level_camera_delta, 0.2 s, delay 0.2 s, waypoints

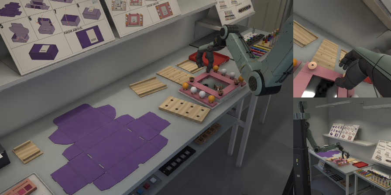R 297 733 1350, 0 100 0, -48 0 88, 41, tips 20 26 149, 31 86 150, 8 86 150, -13 48 80. Base. Camera 1623, -1 57 82, 100 2 0

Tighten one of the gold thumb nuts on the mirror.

R508500508500466501501t499500499i500500500m500500500r500500499 B500500500
